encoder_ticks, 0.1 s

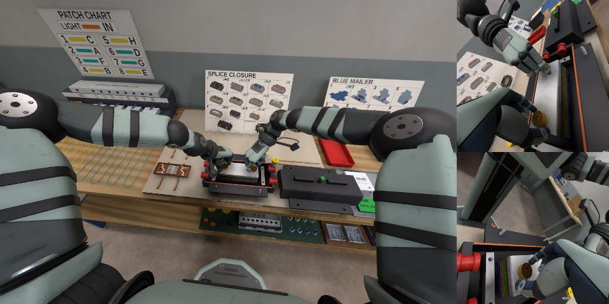R joints 122 12 33 80 1 -66 -116, 482 -53 97, 0 0 -100, -65 76 0, 19, tips 13 17 104, 12 62 105, 6 36 62, -8 33 55. L joints 129 29 48 117 28 3 -49, 478 59 97, 0 0 -100, -71 70 0, 19, tips 13 -18 104, 13 -62 105, 5 -36 62, -8 -33 55. Torso joints 671. Base. Head 6 49. Camera 133 9 582, 65 7 -75, 10 -99 0
3438,2179,2427,2957,2060,1297,732,19,13,17,104,12,62,105,6,36,62,-8,33,55,3514,2383,2595,3381,2371,2084,1491,19,13,-18,104,13,-62,105,5,-36,62,-8,-33,55,671,0,0,2048,2115,2603

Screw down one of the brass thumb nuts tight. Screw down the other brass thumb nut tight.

3412,2063,2355,2835,1975,1113,570,19,13,17,104,12,62,105,6,36,61,-8,33,55,3533,2282,2633,3423,2542,2213,1891,19,13,-18,104,12,-61,105,5,-37,62,-8,-34,56,672,0,0,2048,2115,2603
